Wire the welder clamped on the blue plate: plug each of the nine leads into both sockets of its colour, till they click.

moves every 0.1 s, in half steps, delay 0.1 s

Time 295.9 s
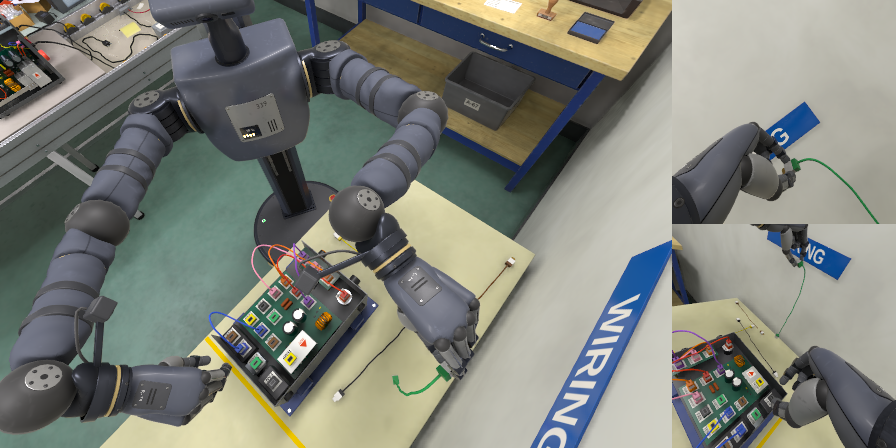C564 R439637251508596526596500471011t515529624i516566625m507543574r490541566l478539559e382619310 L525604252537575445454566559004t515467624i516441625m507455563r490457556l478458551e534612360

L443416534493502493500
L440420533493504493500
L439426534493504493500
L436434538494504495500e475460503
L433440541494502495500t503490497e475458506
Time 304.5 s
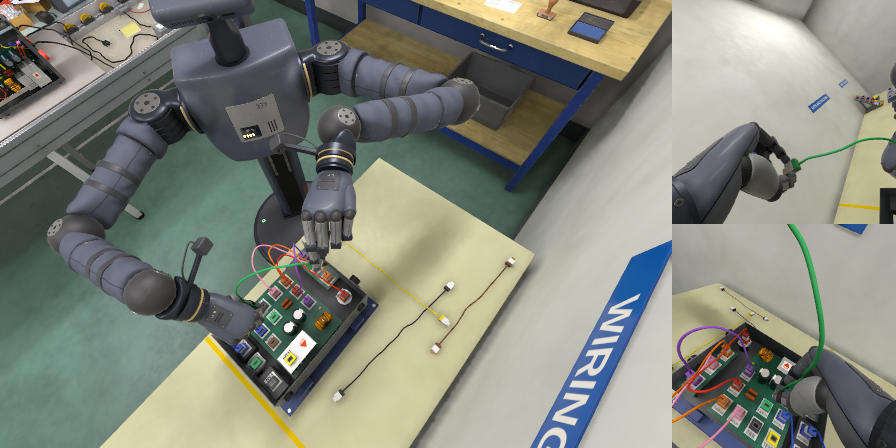C564 R447666279512596526581505442000t515540625i516552626m507543564r490541557l478541552e351640314 L488616287489569428513573568004t516468624i517441625m507455563r490457556l478458551e561629385

R500540500501514504500m500501499r499501499 L538564495506526501500
R500540500501510504500m500501499r499501499 L531550495504522502500
R499536498501506502500 L520532498503516500500
R498530501500504500500 L512516499
R498522501500502500500 L504506499500502500500
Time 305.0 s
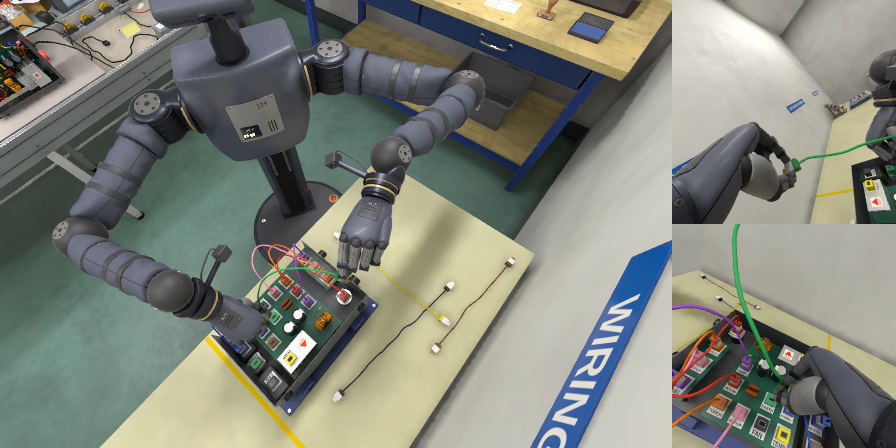C564 R447676279512596526575508434000t515540625i516552626m507545563r489543556l478542551e351643315 L496630286475572435526570567004t516468624i517441625m507455563r490457556l478458551e565633394

R498512501
R500504500
hold
hold
hold
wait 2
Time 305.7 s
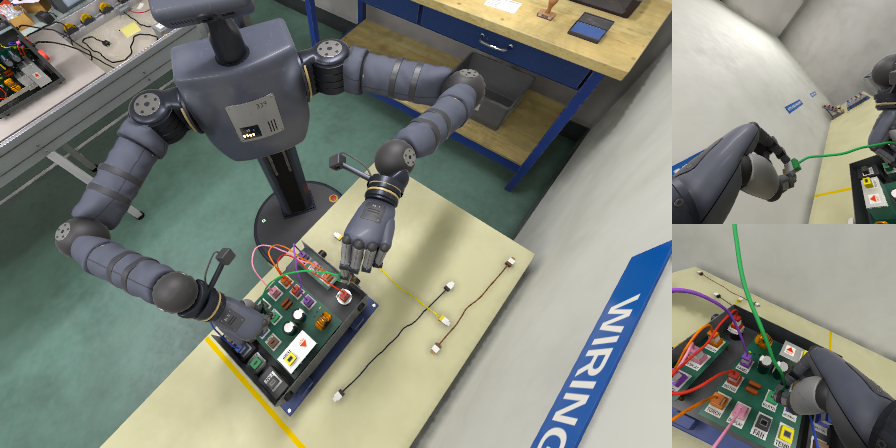C564 R447679279512596526575508434000t515540625i516552626m507545563r489543556l478542551e350644315 L497631286475571435526570566004t516468624i517441625m507455563r490457556l478458551e565633394

R502502499503498500500
R502504499507494500500
R500508497512490499500
R502512496513488498500
R500514497510492497500
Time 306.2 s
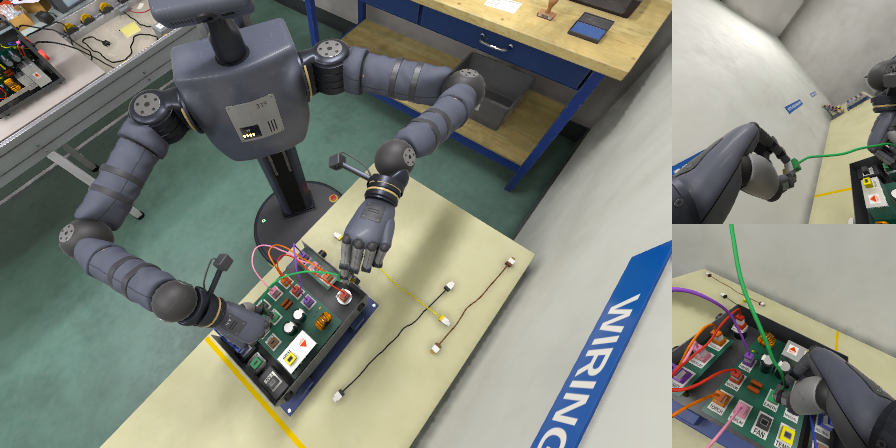C564 R447680278511593534579513440000t515540625i516552626m507545563r489543556l478542551e353646314 L497631286475571435526570566004t516468624i517441625m507455563r490457556l478458551e565633394

R499514498504496499500
R498514501e502500499
R498518501e500502500
R497526500e497508502
R496534501e497510502
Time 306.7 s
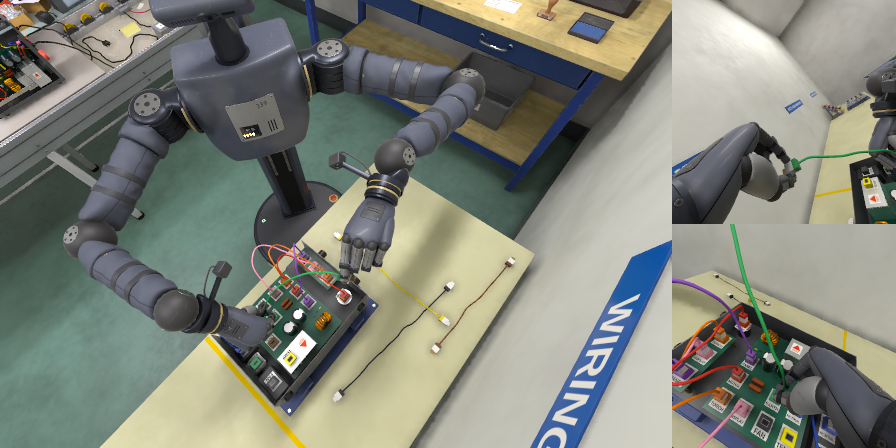C564 R447682278512593536580512441000t515540625i516552626m507545563r489543556l478542551e354646314 L497630287475571435526570566004t516468624i517441625m507455563r490457556l478458551e565633394

R493538500
R490540500
hold
R494530502
R496520501
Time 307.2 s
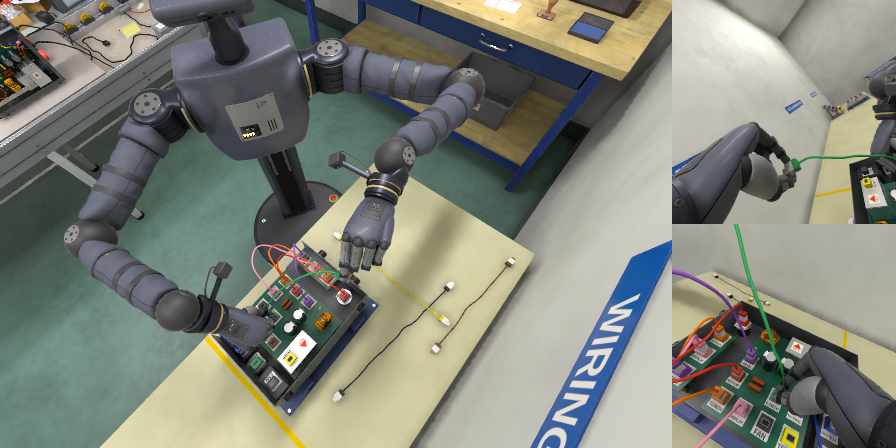C564 R447684278513593535580511441000t516540625i517551626m507545562r489543556l478542551e353647315 L496630287475571435526570566004t516468624i517441625m507455563r490457556l478458551e565633394

R497508500504500505500
R497502500
R497498500
R498496501
hold
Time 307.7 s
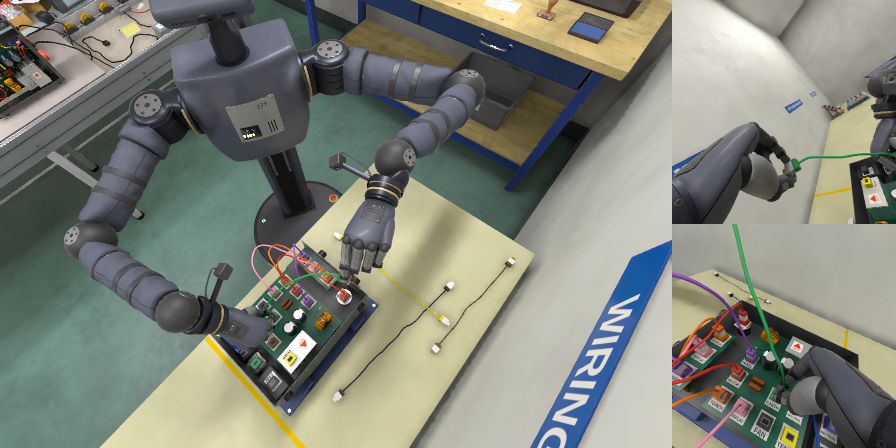C564 R447683278511592537580514442000t515540625i516552626m507545562r489543556l478542551e354647314 L497631286474571435526570566004t516468624i517441625m507455563r490457556l478458551e565633394

hold
Rt501514495 L494502499504502502500
Rt500506497i501495498m500499503r500499502l500499501 L489504495506504505500
Rt500492499i499509500m500498507r501498506l500499503 L483506490513506511500
Rt500482500i499519500m500499507l501498507 L477512485518508514500
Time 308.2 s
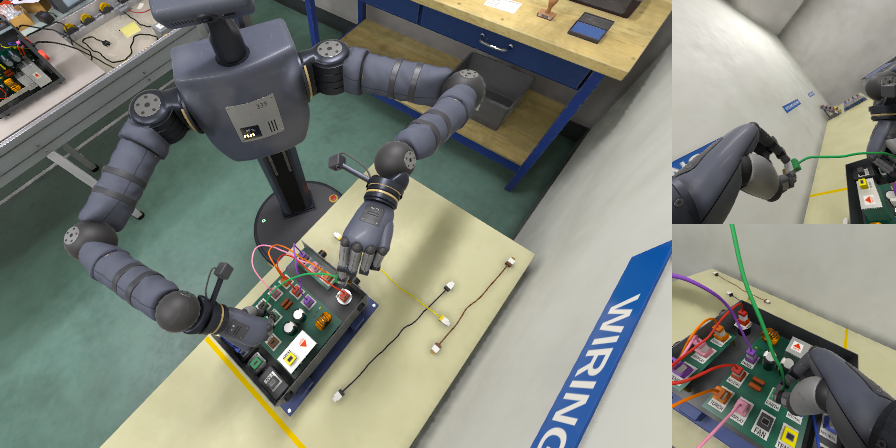C564 R447683279511592537580514442000t515539624i516554626m507544566r490541558l478541552e354646314 L494632285470574440525567570004t516468624i517441625m507455563r490457556l478458551e564632392

R498492497t500480500i499521499m500500505l501499504 L469514481521510519500e484486467
R496484495t500487500i499514499r500500502 L465518476525510521500e481488464
R494474492t500495500i500505500m500500502r500500502l500500502 L465518476526512523500e478494459
R493466490m500500504 L465520476526512523500t500490497e478500462
R492452489494498499500i500499500r500500502 L465516476526512523500e474510457
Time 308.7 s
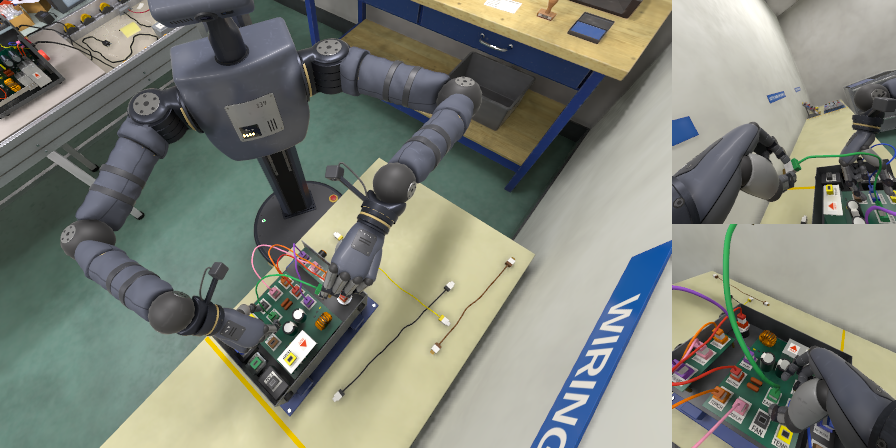C564 R446678277511592537580514441024t515520625i515574625m507544572r490541563l478540558e354644314 L485637280449577462521554581004t515468624i517441625m507455563r490457556l478458551e559629382

R492442489490496497500t500501500r500500502l500500501e496488501 L465518476525512521500e473522455
R494428485485496493500e493470500 L464518477524510522500
R497428485481494491500r500500502e493470500 L464520477525510524500
R498424484476492490500l501499501e490474503 L465520476526512523500
R500432480475492489500e490478503 L465520476525512521500
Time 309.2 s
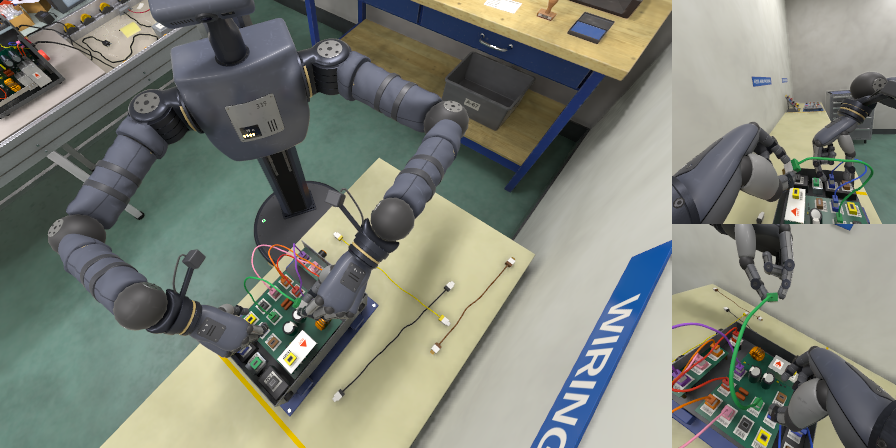C564 R445659272515596522583500444022t515521625i515573625m507544574r490540566l479539559e352637314 L474641274431571487521537590004t515468624i517441625m507455563r490457556l478458551e550636370

R499444471475492489500 L462522475525510521500t502490498
R499454464475492489500 L462520475526510523500
R501466460473492490500 L464520474526512523500
R501474457472492488500 L465522476525512521500e446518460
R500478458475492489500 L464522477524510522500e447516464
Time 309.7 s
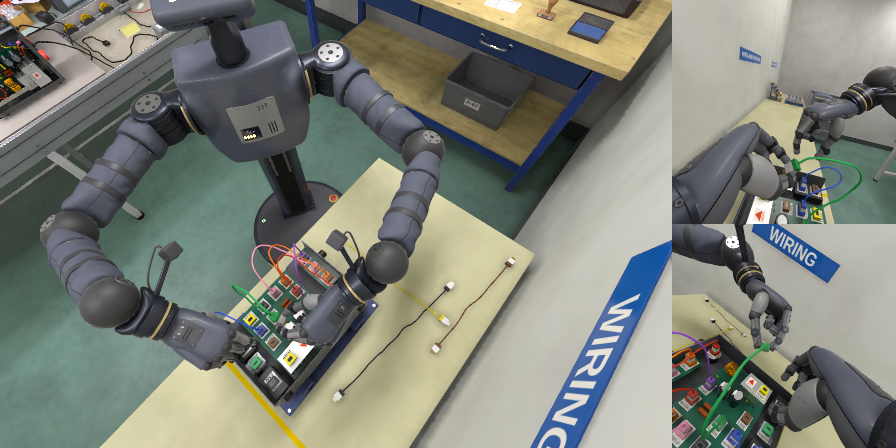C564 R445648262524597500586478454022t515521625i515573625m507544574r491540566l479539560e351635314 L464647268417555511525519595004t515468624i517442625m507455563r490457556l478458551e537644359

R499478461477494489500 L462522478524510522500
R501482470481496491500 L466522480524510520500
R501488477486496495500 L472516481520508518500
R499494488493498497500 L481512487514506512500
L488508494507504507500
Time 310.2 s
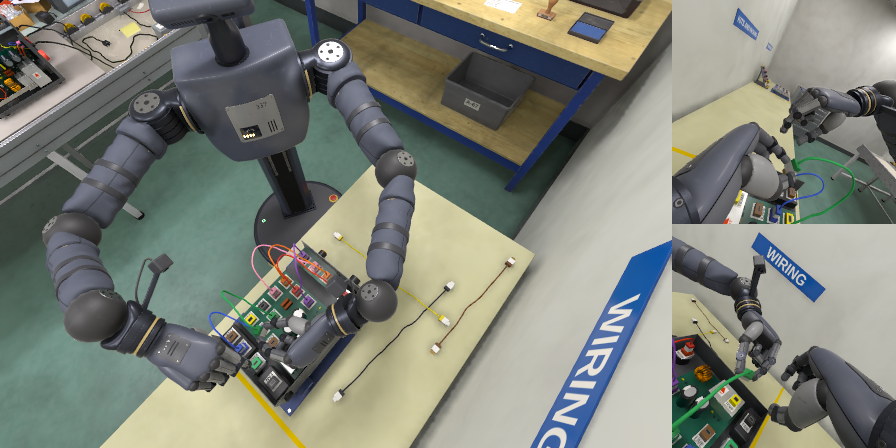C564 R445644253531594487586466462022t515521625i515573625m507544574r491540566l479539560e352636314 L455651264411536527531505595004t515468624i517442625m507455563r490457556l478458551e522647351

R501498502 L494502499
hold
L500500500500500500500
hold
hold
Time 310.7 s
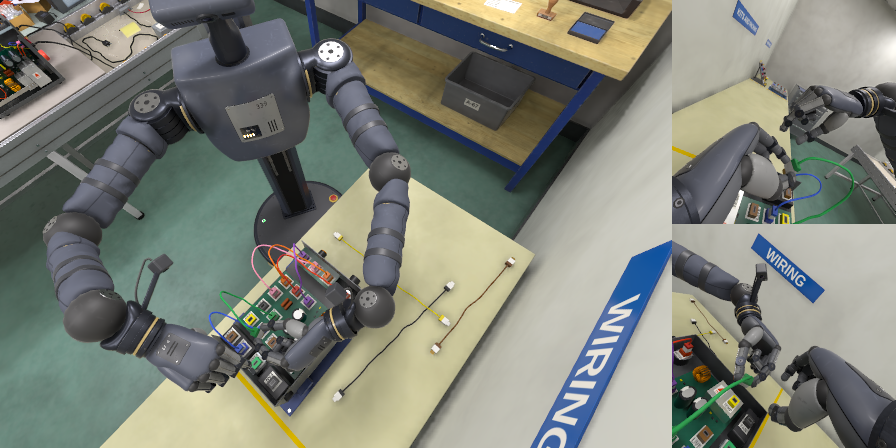C564 R445644254531594486586466462022t515521625i515573625m507544574r491540566l479539560e352636314 L454651263411534529532504595004t515468624i517442625m507455563r490457556l478458551e521648350

hold
R503500510497498500500t500505500i500497501 L501498502
R506502523t500506500
R511504536496496498500i500495500
R514506547494494499500t500505500i500493500
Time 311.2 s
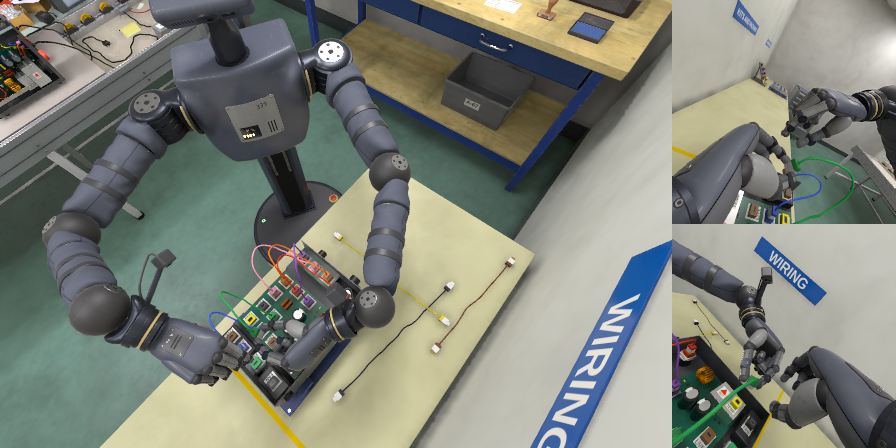C564 R447644258532594485586465464016t515526625i515570626m507544574r491540566l479539560e350637315 L454651264411534528532504595004t515468624i517442625m507455563r490457556l478458551e521648350

R514506544t500505500i500493500
R515506534497498500500t500505500i500494500
R510506520t500505500i501493500
R504504509t500505500i501493500
Rt500505500i501493500
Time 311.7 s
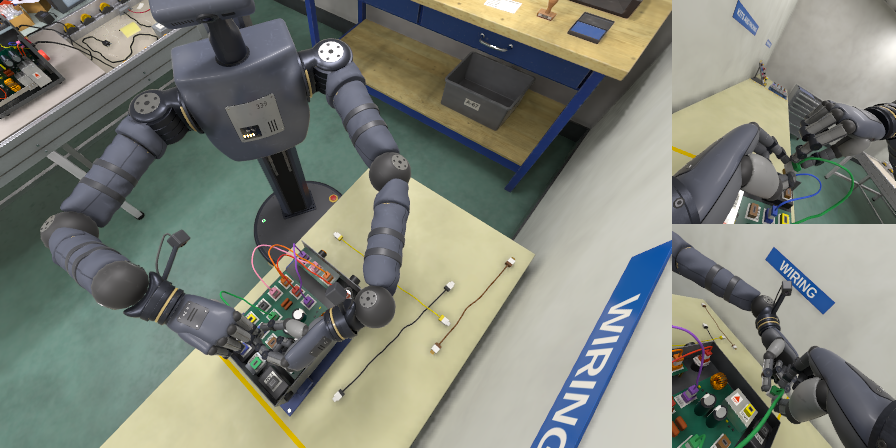C564 R450645265532593483587464467003t516534625i516559626m507544574r491540566l479539560e348639316 L454651264411534528532504595004t515468624i517442625m507455563r490457556l478458551e521647350

R501500502t500505500i501493500
Rt500505500i500498499
Rt500506500 Lt503489497
Rt500504498i501493498r500500499
Rt500507497i501489497m500500498r500500498l500501498
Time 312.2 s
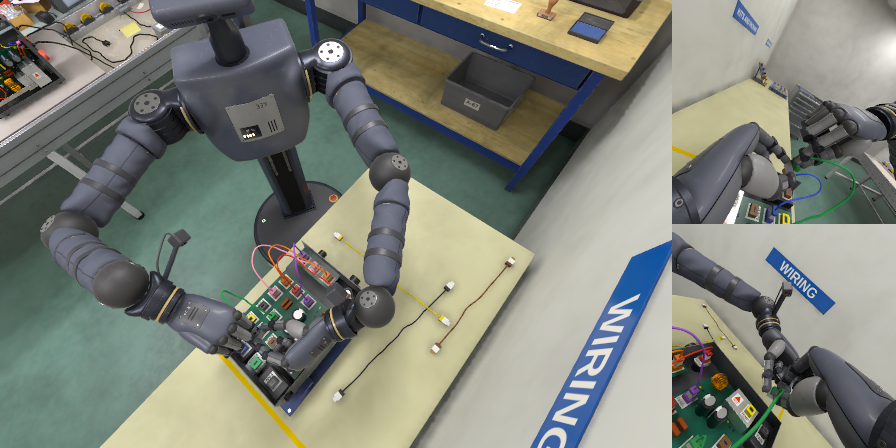C564 R450645266533593483587464467000t515539625i516555626m507544574r491540566l479539560e348639316 L454651264411535528532504595004t515468625i517442625m507455563r490457556l478458551e521648350

Rt501509496i502487496m500500497r500500497l500500497
Rt501511496i502488496m500500497r500500497
Rt500513496i502487496m500500497r499500497l501500497
Rm500500497r499500497
Rm500500497r500500497l501501498
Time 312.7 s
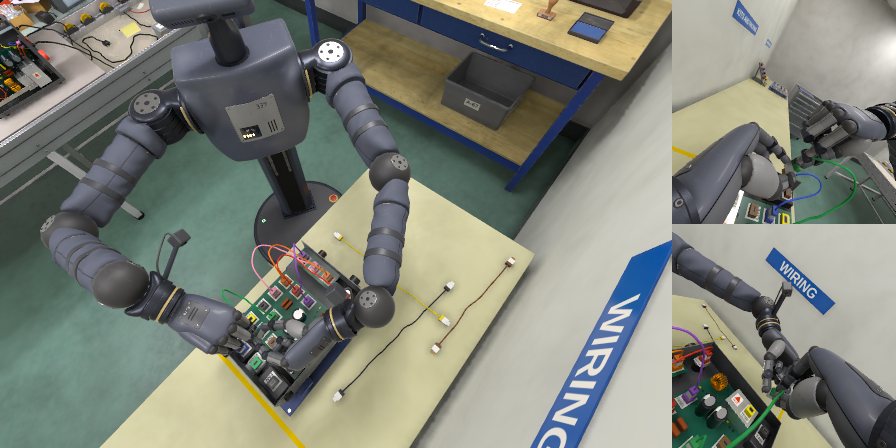C564 R450645266533593483587463467000t516536625i517551625m507544570r490540562l479539556e348639316 L454651264411535528532504595004t515468625i517442625m507455563r490457556l478458551e521648350

Rt500516495i502488495m500500497r500500497l500500498
Rm500500497l500500498 Lt503490497i501509497
Ri502487495m500500497r500501497l500500498 Lt501496499i500504499
Rt501515495m500500497l500501498 Lt500501500i500499500
Rm500500497 Lt500502500i500498500
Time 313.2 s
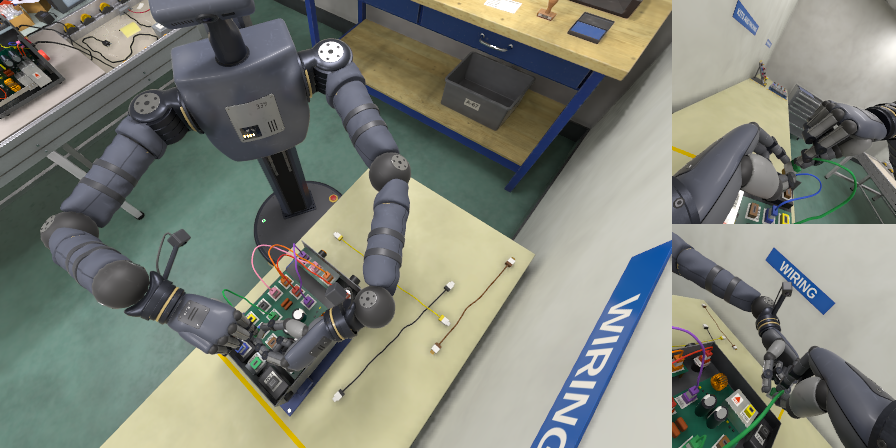C564 R450645266533593483587464467000t516537625i517552626m507544565r490541558l479540552e348639316 L454651264411534528532504595006t514469625i516441625m507455563r490457556l478458551e521648350

Rm500501498r500501499l500501499 Lt500503500i500497500
Rl500501499 Lt501504500i500496500
Rr499501499 Lt501508500i500491500m500500502r500502502l500501501
Rr499501499 Lt500514500i499484500m500500506r500501504l501502505
Rl500501500 Lt500512500r500503505l500501504
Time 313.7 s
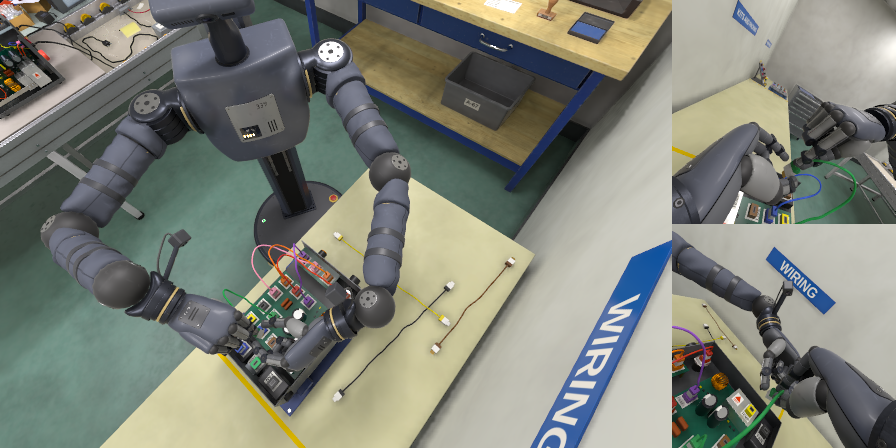C564 R450646266532593483587464467000t516537625i517551626m507545563r490542556l478541551e348639316 L454651264411534528532504595021t515478625i516430625m507456565r490459558l478460553e521647350

Li499491500m499500506r500501506l501502504
Lm499501505l501502503
Lm500501505r500499503l501501503
Lr500500502
Lr500500502
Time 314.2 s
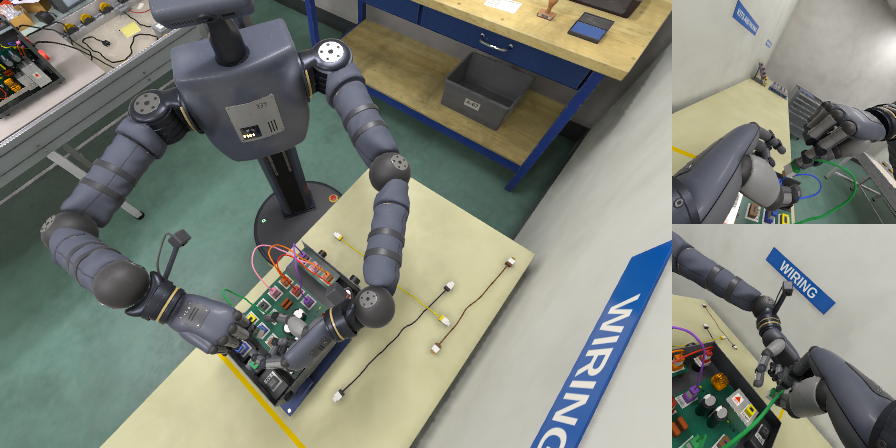C564 R450646266533593483587464467000t516537625i517551626m507545563r490543556l478542551e348639316 L454651264411534528532504595032t515486625i515421625m506457574r490460565l479461558e521648350

R498498501 L504498499l500500501
R497498502 L512494496l500500501
R492498503 L520488493
R491500504 L530482491499502496500
R490502503 L539476489496504491500
R489504498501502502500 L540472491492504486500
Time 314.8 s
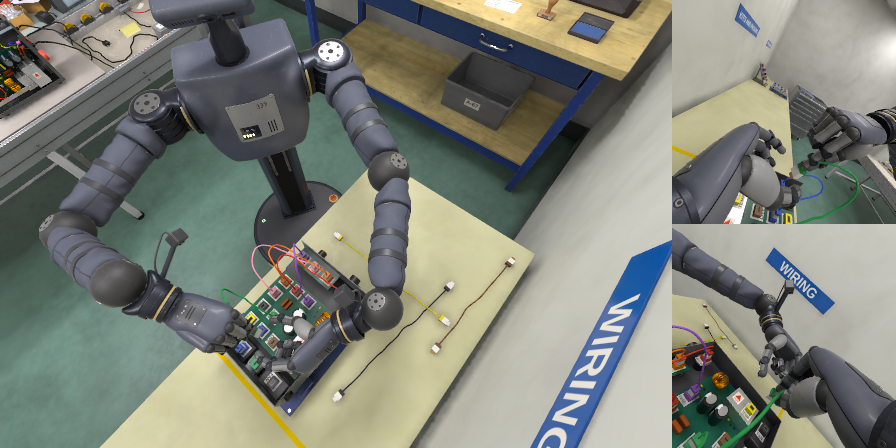C564 R448645266533593483587464467000t516537625i517551626m507545563r490543556l478542551e346639317 L460648262412537529533504594032t515486625i515421625m506457574r490460566l479461559e518642348

R489506491502504503500 L535476494489506481500
R486508481505506506500 L529484499487508475500
R483510473506508508500 L518494504485508472500
R482512468506510508500 L511502509483508470500
R484514464507512510500 L509508513484510467500
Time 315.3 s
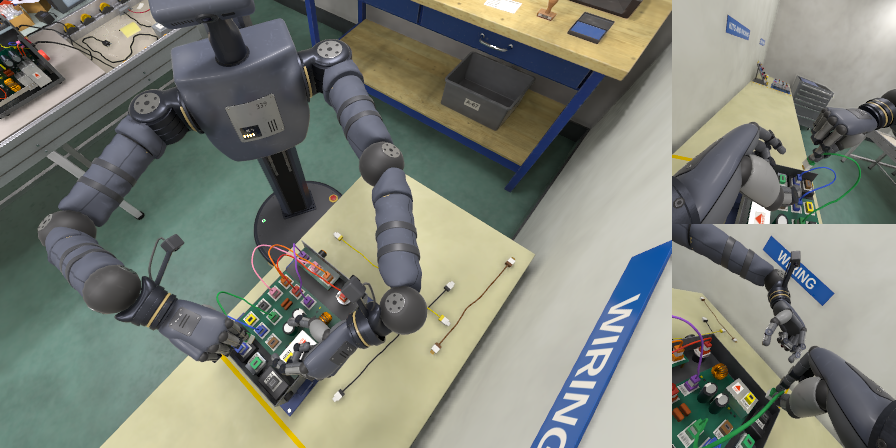C564 R444648262527595485587469461000t516537625i517551626m507545563r490543556l478542551e347638316 L468645261423558529540508591032t515486625i515421625m506457574r490460566l479461559e517633347

R487516468508512511500 L508508514484510467500
R486518471507510510500 L506508515482510468500
R489522478507512510500 L506510515482510468500e527478510
R495528486507512510500 L506510515484510467500e524476512
R498530494507510510500 L506508515484508467500
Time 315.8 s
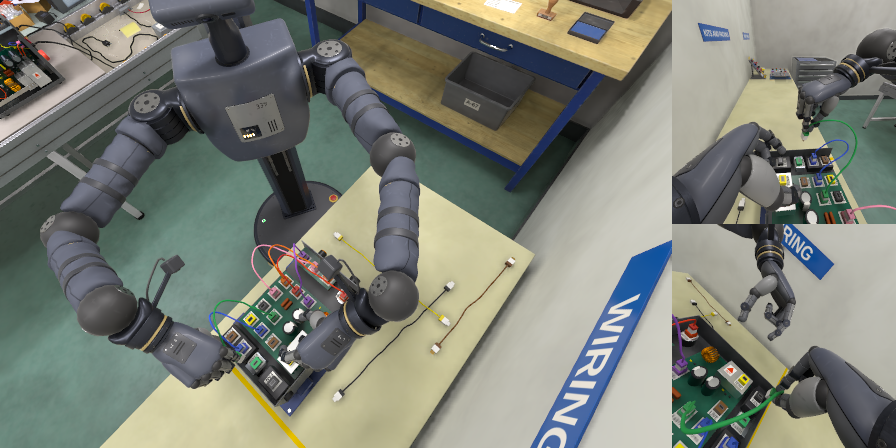C564 R440653254517598490584481450000t516537625i517551626m507545563r490543556l478542551e351636314 L471648265448582523551508586032t515486625i515421625m506457574r490460566l479461559e523628350

R499534496507510510500 L506510515482508468500
R500534497505512511500 L505510514482510468500
R500536497505512511500 L506510515482510468500
R500536497507512510500 L504510516482510468500
R500536497507512510500 L506512515485510469500
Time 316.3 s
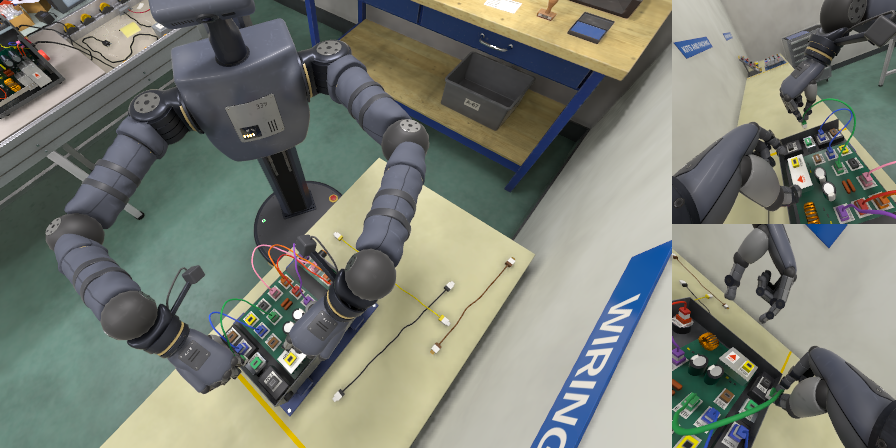C564 R440663253507600495580492440000t516537625i517551626m507545563r490543556l478542551e354637313 L474652268477597511560505580032t515486625i515421625m506457574r490460566l479461559e529624353

R502536499506510508500 L505510514486508471500
R502536499505508506500 L504508512487508475500
R500534500504506505500e508504497 L501506509490506483500
R499532498502502503500e500500500 L501504504496502491500
R500524500501500502500e498504501 L502502503498500497500
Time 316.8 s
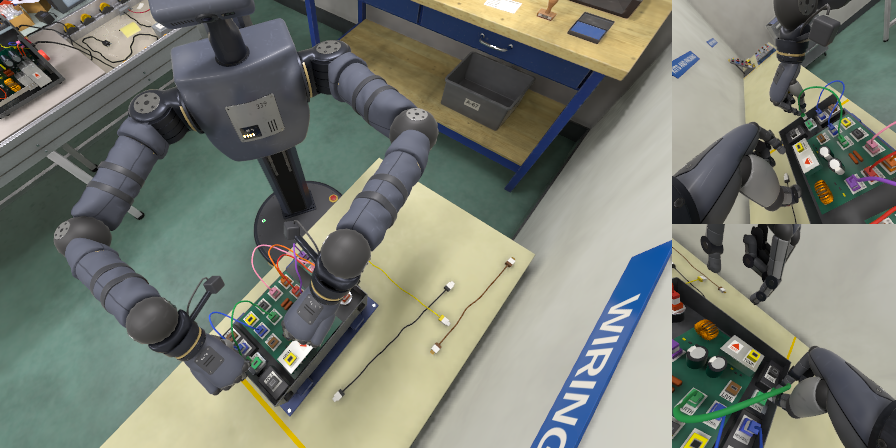C564 R440672253500600500575500434000t516537625i517551626m507545563r490543556l478542551e356639313 L475654271499600501566500575032t515486625i515421625m506457574r490460566l479461559e531621355

R500514500 L501502502499502498500
R500506500
hold
hold
hold
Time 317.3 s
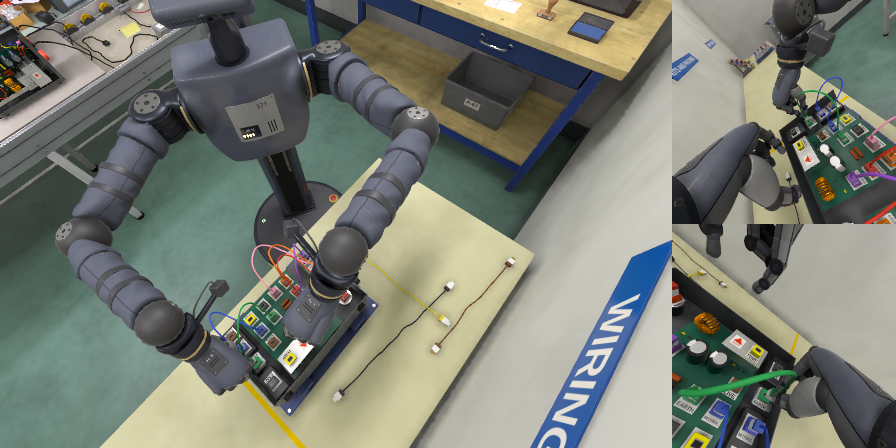C564 R439676253500600500575501434000t516537625i517551626m507545563r490543556l478542551e356640313 L476655271500600500567500575032t515486625i515421625m506457574r490460566l479461559e531621355

hold
R502500499499498498500 L508502504500496500500
R502502499499494496500 L517506507500494500500
R502508499499494496500 L537512513500488500500e532496524
R502510499499494496500 L553520519500482500500
R501512502 L573528526498478501500
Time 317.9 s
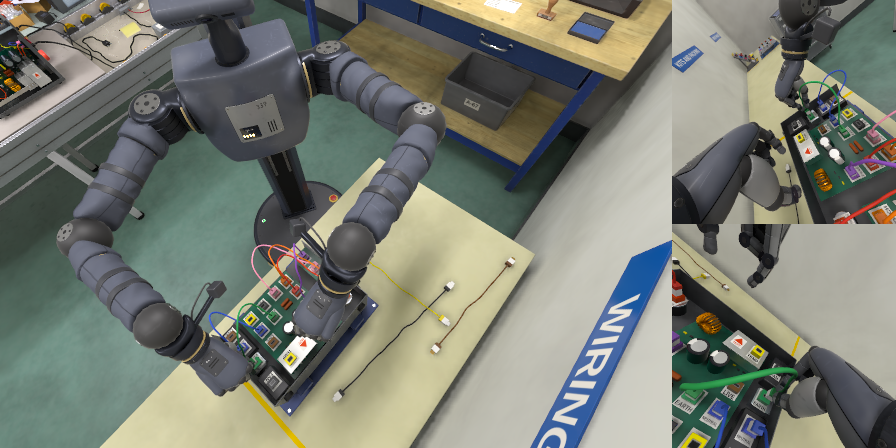C564 R440677252503600500578498437000t516537625i517551626m507545563r490543556l478542551e356641313 L483658274500600500559500580032t515486625i515421625m506457574r490460566l479461559e538621360

R501512502 L587534531498474501500
R501516502 L595536535500470500500
R498522501 L596536534500468500500e558504564
R496528501 L595538533499468498500
R494534499 L594538531499470498500
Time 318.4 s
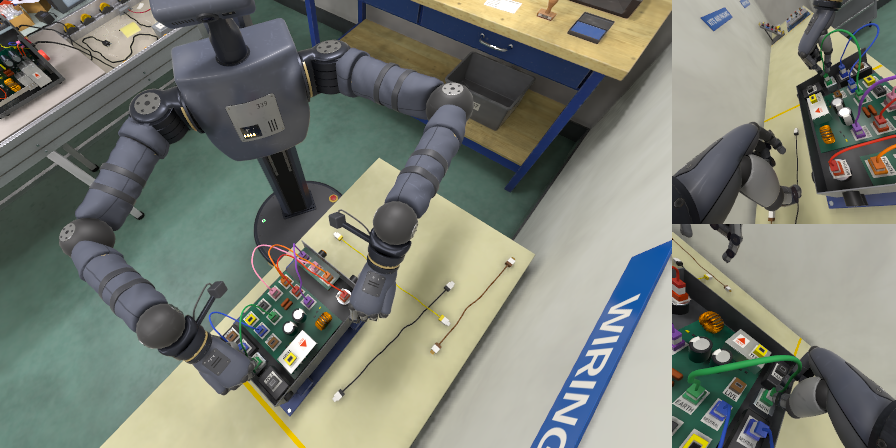C564 R440679253504600499578496438000t516537625i517551626m507545563r490543556l478542551e355643313 L508667283500600498535501594032t515486625i515421625m506457574r490460566l479461559e554624376

R494536499 L595542530500470500500
R497532500 L597540531500470500500
L597538531500468500500
R496528501 L595538530500468500500e527512555
R497516500 L594540528500470500500e523510552
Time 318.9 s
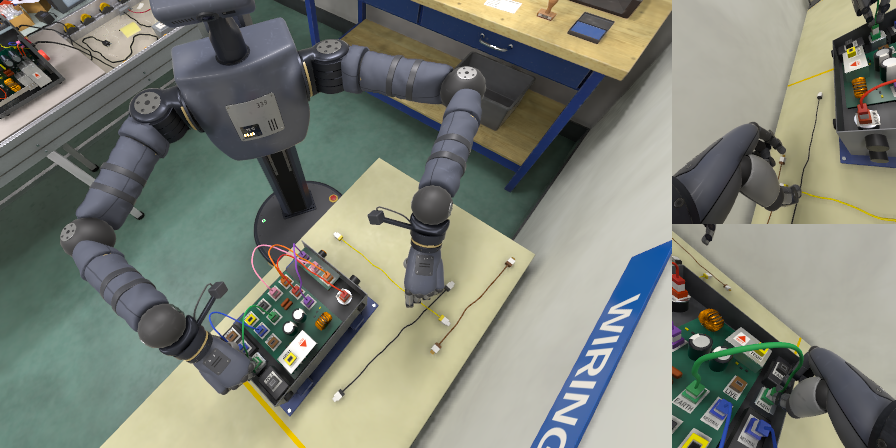C564 R440680252504600498578496438000t516537625i517551626m507545563r490543556l478542551e355644314 L535678292501600498506502600032t515486625i515421625m506457574r490460566l479461559e564629392

R499506498 L595540530500470500500e520510552
R500500500 L597538531499468498500
R500496500 L595536533499468498500
R500496500 L593538534500470500500
L595538535498470501500
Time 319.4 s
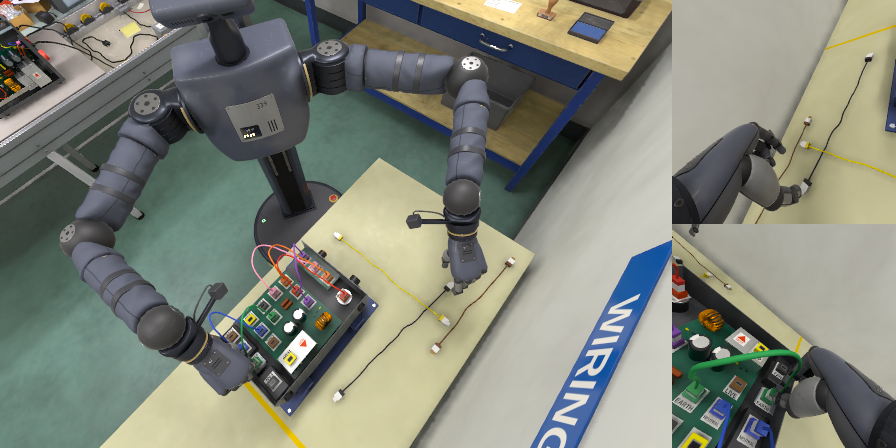C564 R440679252503600500578498438000t516537625i517551626m507545563r490543556l478542551e355643313 L561688301501600497477503597032t515486625i515421625m506457574r490460566l479461559e569633405

L596536534497470500500
L596536534499468498500e507506527
L593536534499468498500e504502519
L593536534499470498500
L593536534499470498500
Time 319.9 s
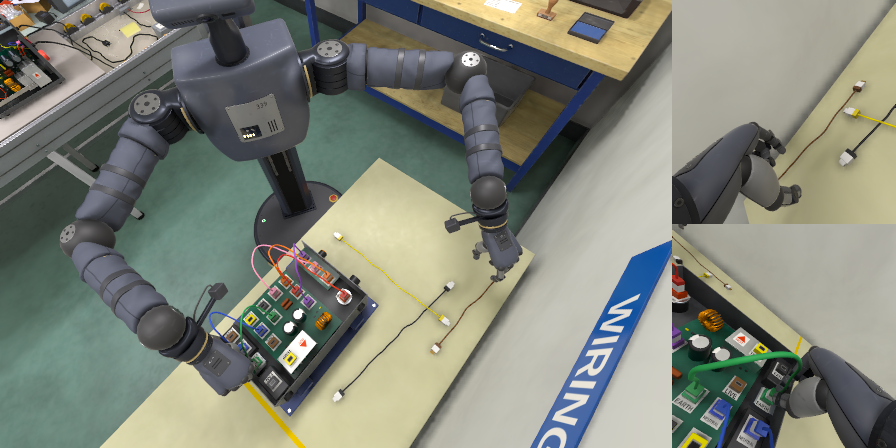C564 R440679252503600500578498438000t516537625i517551626m507545563r490543556l478542551e355643313 L587698310502600496450505586032t515486625i515421625m506457574r490460566l479461559e570635412

L591536533500470500500
L577530528500474500500
L561522523499480498500
L541514515499488498500
L523508508499492498500
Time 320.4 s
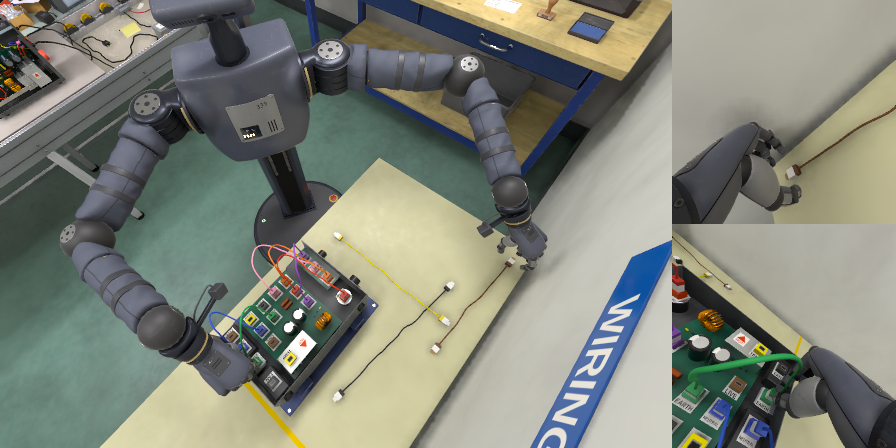C564 R440679252503600500578498438000t516537625i517551626m507545563r490543556l478542551e355643313 L606706317503600496433505574032t515486625i515421625m506457574r490460566l479461559e570638413

L510504503
hold
hold
L498500501
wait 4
R498496501
hold
hold
Rr500501500 L500504503t500496500i500504500
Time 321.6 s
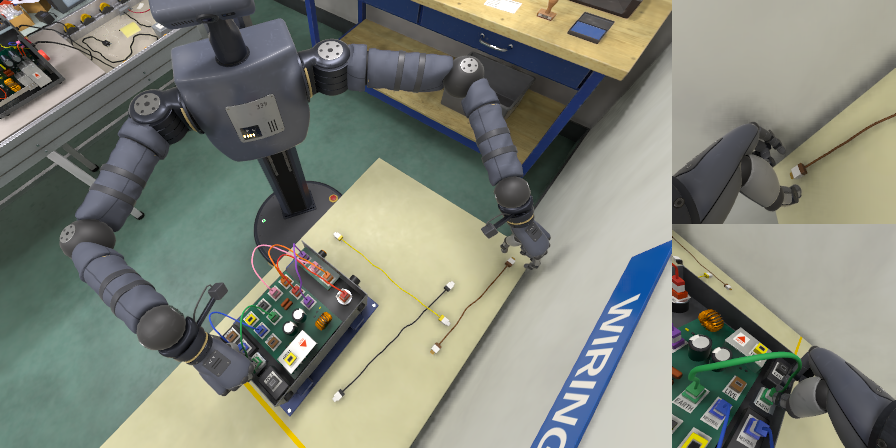C564 R440679252503600500578498438000t516537625i517551626m507545563r490543556l478542551e355643313 L608707317504600496432505573032t515486625i515421625m506457574r490460566l479461559e570638413

Rt500509496i501493497m500500502r500500502l500499501 L500508503t500488500i500512500
Rt500499499i500505500m500498507r500499504l501498505 L500516503t500488500i500512500
R497492500t500492499i499513500m500499507r500498508 L500522500t500488500i500512500
R496482498t499491500i498514500m499500506 L500524500t500489499i501512500
R494474495t499492500m500500502r500499504l500500502 L498522501t500499500i500502500
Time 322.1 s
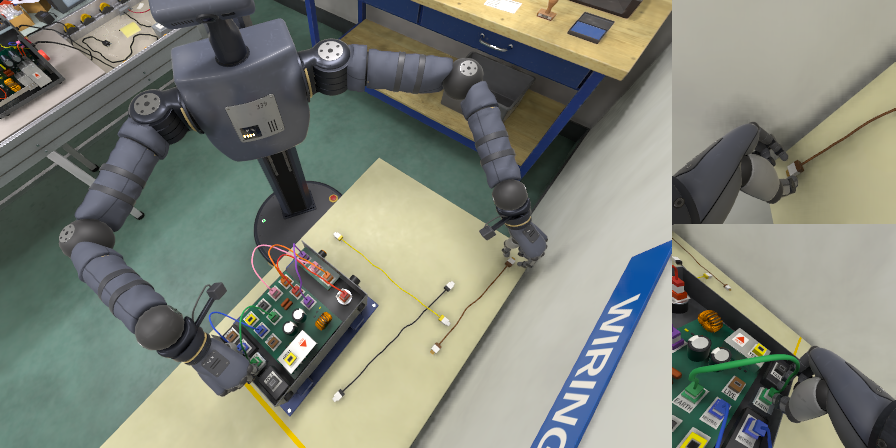C564 R439677252503600500578497438007t515531624i516562625m506544570r490541563l478540556e355642313 L608711318504600496432505573008t515470625i515437626m507457574r490460566l479461559e570640412

R492460489t500497500i500504500m500500502r500500502l500500502 L500514500t501494498i501506498m500500499r500500499l500499499
R491444487m500500502r500500502 L500508500t500496500i500501500m499500500r499500500l500500501
R492428489i500499500l500500502 Lt500497500i500498500l500500501
R493416490m500500502 Lt500499500i500501500
R495408494e514448495 Lt501496498i501507498m500500498r500500498l501499498
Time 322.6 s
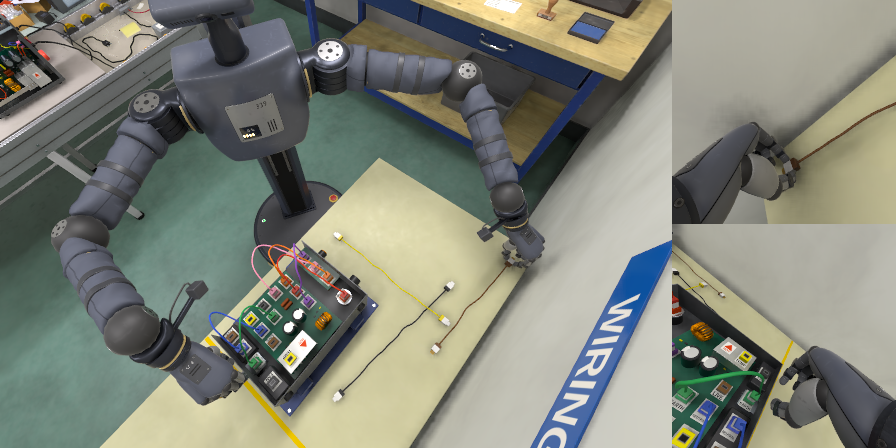C564 R437661249503600500578497438012t515528624i515565626m506544573r490541566l478540559e357635312 L608713318504600496432506573005t515468624i516438625m506456574r489460566l478461560e570641412

R496404495l501499501 Lt501492497i501511496m501500497r501500497
R494410492 Lt501491497i501509497m501500497l501499497
R491426491 Lt501490497i501509497m500500497r500500497
R493446490 Lm500500497r500500497l500500498
R495468494 Lm500500497r500500497l500500498
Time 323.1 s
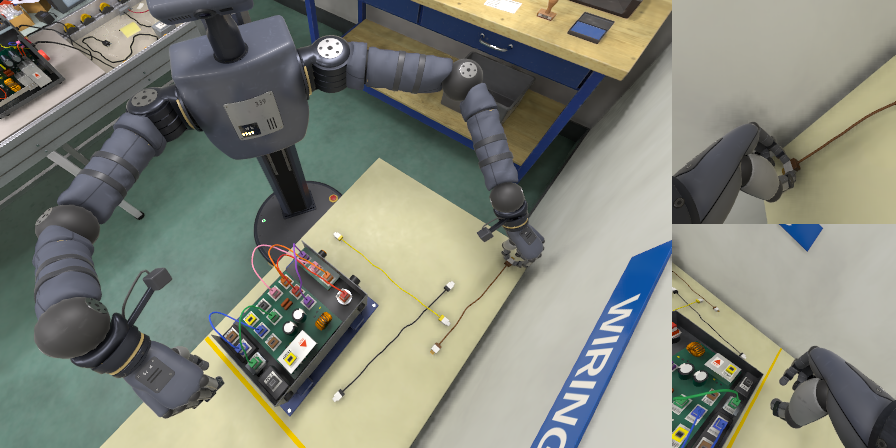C564 R435639247503600500578497438012t515528624i515565626m507544574r490541566l479539560e362624311 L608713318504600496432505573004t515467623i516441624m506456570r490460562l479460556e570640411

R498486497 Lm500500497r500500497l500500498
hold
Lm500500497r500499497l500499498
hold
Lm500500497l500499498
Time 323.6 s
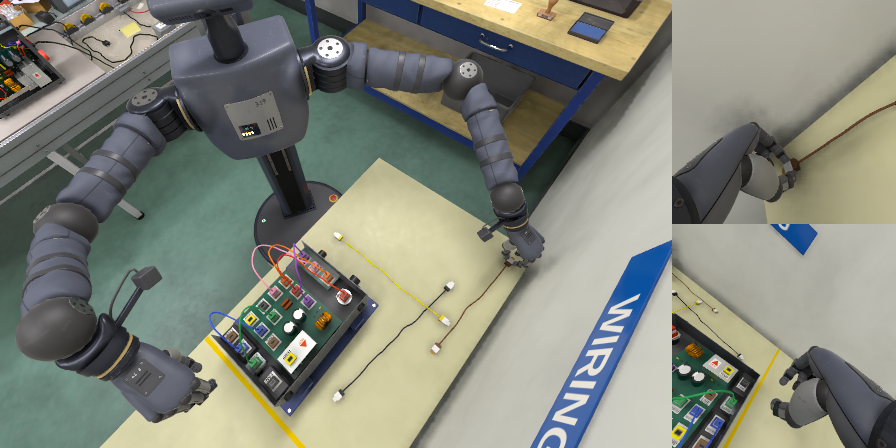C564 R435637247503600500578498438012t515528624i515565626m507544574r490541566l479539560e362623311 L608713318504600496432505573004t515467623i516441624m507456565r490459558l478459553e570640411

Lm500499498r499499498l500499498
R502502499
R503504498
hold
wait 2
R498500497503500498500 L500498500
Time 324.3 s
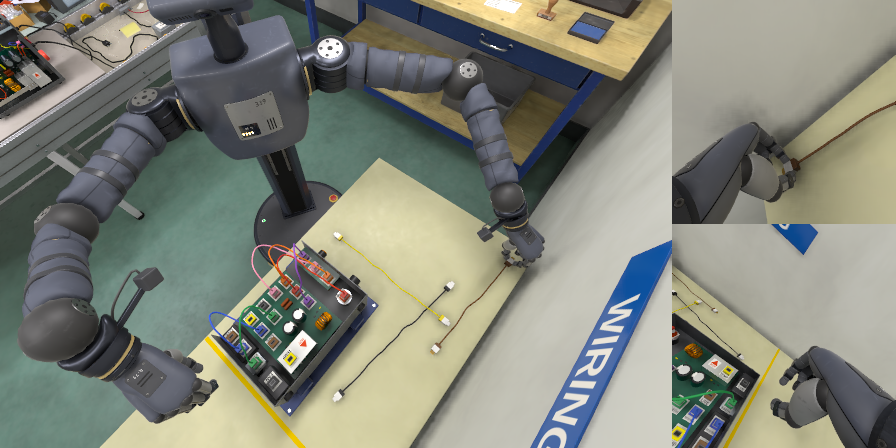C564 R435638247503600500578498438012t515528624i515565626m507544574r490541566l479539560e363623311 L608713318504600496432505573004t515467623i516441624m507455563r490458556l478458551e570640411

R493500493506500495500 L500492500
R485500489513502491500 L499482496
R477500485518504487500 L494472492498502501500
R474500484521506485500 L488462487497504500500
R475500486521506485500 L484456482497506500500
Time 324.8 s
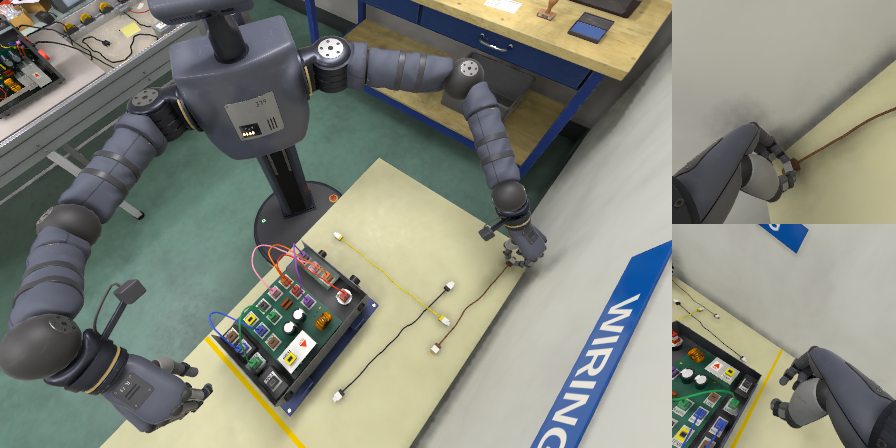C564 R432638244511599511577498436012t515528624i515565626m507544574r490541566l479539560e364623311 L607709317503600495432506573004t515467623i516441624m507455563r490458556l478458551e570638412

R482500488515504489500 L480450475497508500500
R490502493509502496500 L476444470494510499500
R495500496505500496500 L470434462494514499500
R499498498502500499500 L465426459493516497500
L461422452492516499500e500476483
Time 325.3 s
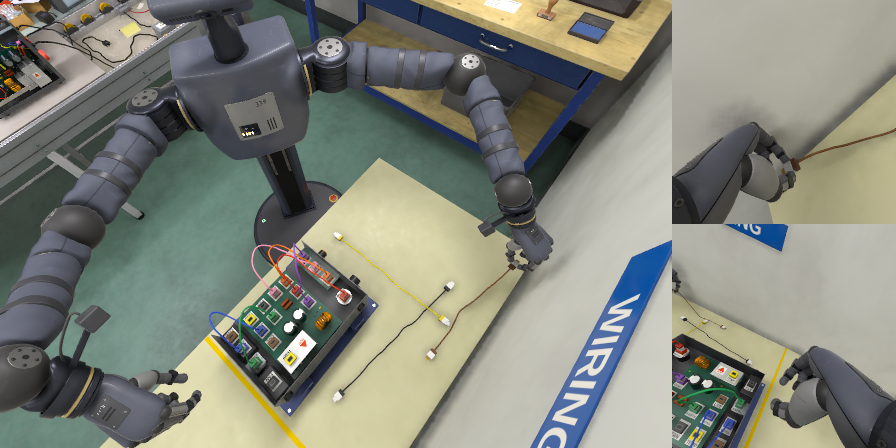C564 R428638242519596521575500434012t515528624i515565626m507544574r490541566l479539560e366623310 L600693308504600491440510579004t515467623i516441624m507455563r490458556l478458551e570635410

L457422447492518499500
L453422442490520497500
L452424441490520497500
L452424441492520499500
L453422442492520499500
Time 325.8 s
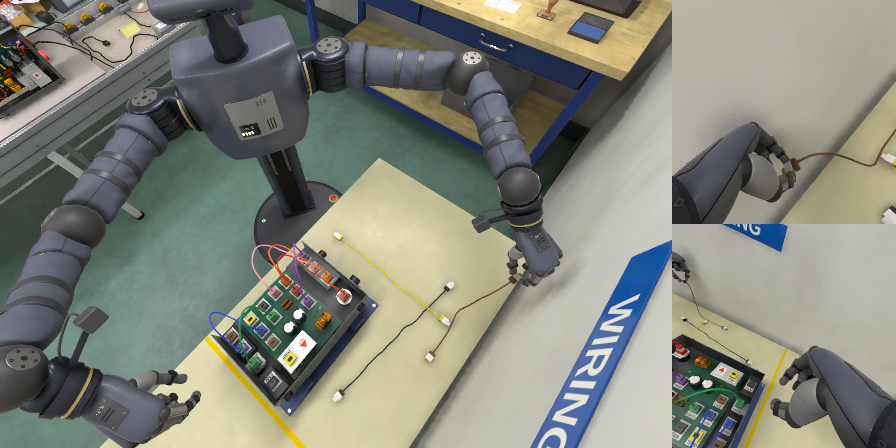C564 R428638242518596521575500434012t515528624i515565626m507544574r490541566l479539560e366623310 L588672293504598482455518588004t515467623i516441624m507455563r490458556l478458551e568629402

L453424442489520498500
L452424443489518498500e484472460
L451422449490518497500
L447420454490518497500
L446420460492518499500
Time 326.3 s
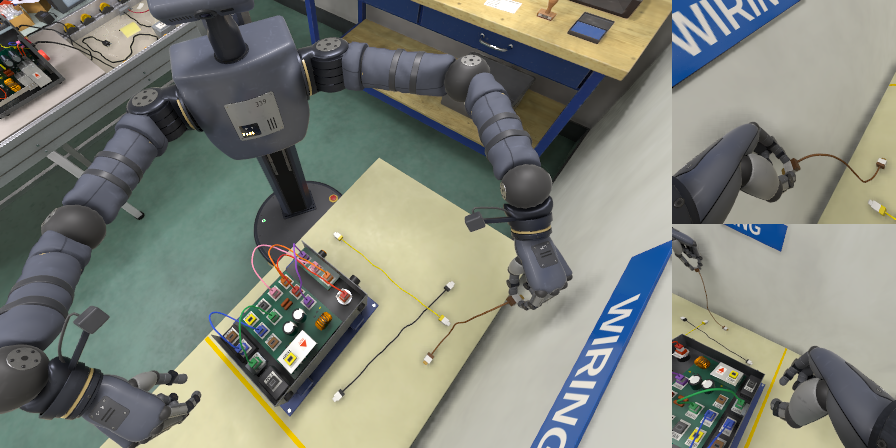C564 R428638242518596521575500434012t515528624i515565626m507544574r490541566l479539560e366623310 L575651277501596473472527592004t515467623i516441624m507455563r490458556l478458551e563623391

L445420465492516499500
L445418471492516499500
L442418478493514497500
L438414483493514497500e479464478
L438414486494514499500e476462478
